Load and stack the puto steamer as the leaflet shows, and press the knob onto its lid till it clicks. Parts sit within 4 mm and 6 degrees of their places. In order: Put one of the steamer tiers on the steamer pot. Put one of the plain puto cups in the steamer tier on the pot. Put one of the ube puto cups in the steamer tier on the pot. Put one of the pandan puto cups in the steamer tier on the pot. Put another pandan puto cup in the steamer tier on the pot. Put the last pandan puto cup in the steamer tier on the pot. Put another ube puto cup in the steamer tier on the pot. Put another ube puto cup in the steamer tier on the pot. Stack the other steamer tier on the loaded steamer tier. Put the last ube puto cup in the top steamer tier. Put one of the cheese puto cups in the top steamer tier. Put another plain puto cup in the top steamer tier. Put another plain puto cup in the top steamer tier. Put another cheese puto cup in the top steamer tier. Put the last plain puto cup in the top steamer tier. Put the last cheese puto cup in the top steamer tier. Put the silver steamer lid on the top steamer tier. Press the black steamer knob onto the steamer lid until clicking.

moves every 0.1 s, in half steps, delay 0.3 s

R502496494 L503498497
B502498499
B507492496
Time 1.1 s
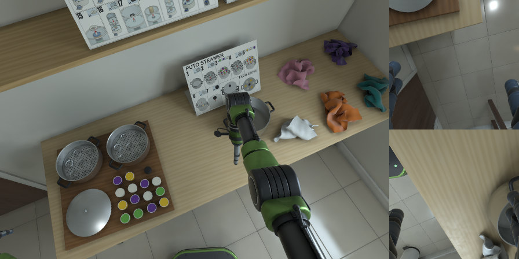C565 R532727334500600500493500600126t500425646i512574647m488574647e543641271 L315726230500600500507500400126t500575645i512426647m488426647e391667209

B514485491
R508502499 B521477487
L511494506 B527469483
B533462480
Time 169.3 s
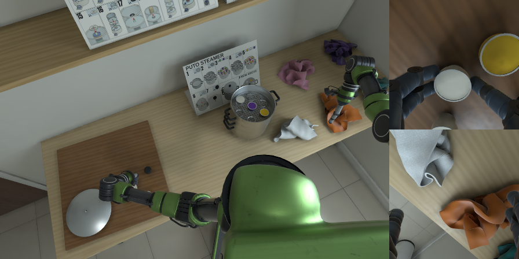C565 R654740387501600507521493598126t500425646i512574647m488574647e646657318 L413777299497600493537508592037t500527646i512474647m488473647e490703266

Lt500488496i500511497m500511497
L501488498t500489497
L501466498
L507440501
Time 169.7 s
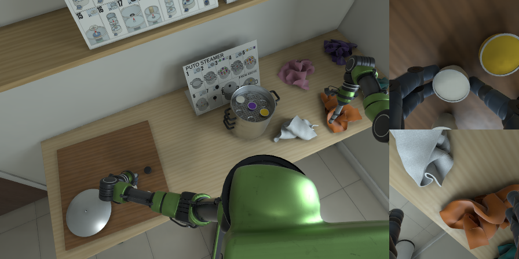C565 R654740387501600507521493598126t500425646i512574647m488574647e646657318 L413777299497600493537508592034t500524644i512474646m488474646e490703266

L519414508500502500500
L544402519500506500500
L571404533500510500500
L597418546498514499500
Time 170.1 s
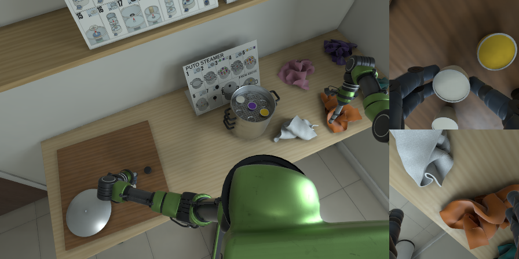C565 R654740387501600507521493598126t500425646i512574647m488574647e646657318 L413771299497600493537508592034t500524644i512474646m488474646e491704266

L615436556498518499500
L624450561498520499500
L627460563500522500500
L627464563500524500500
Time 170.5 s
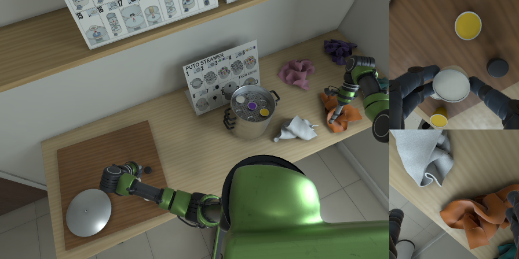C565 R654740386501600507521493598126t500425646i512574647m488574647e646657318 L424757305496600492542509590034t500524644i512474646m488474646e499706265

L628464565500524500500
L628464565498526499500
L628464565500526497500
L630464563500528497500
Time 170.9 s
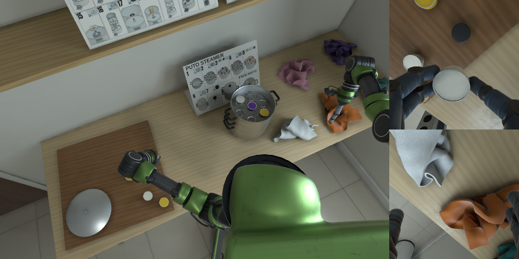C565 R654740387501600507521493598126t500425646i512574647m488574647e646657318 L444750315494600492553510584034t500524644i512474646m488474646e511709264

L628464562501530498500
L628464562501532498500
L627462563500534500500
L628462565500534500500
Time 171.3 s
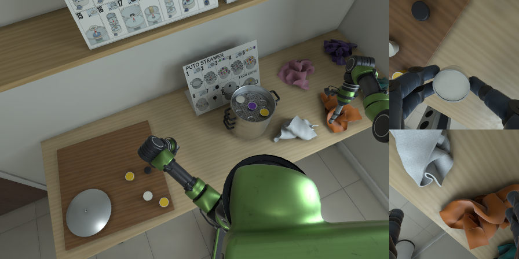C565 R654740387501600507521493598126t500425646i512574647m488574647e646657318 L464745326493599492565510576034t500524644i512474646m488474646e519710263

L628462565500536500500
L628460565501536498500
L627460563500536497500
L627460563500536497500t500490498i500511497
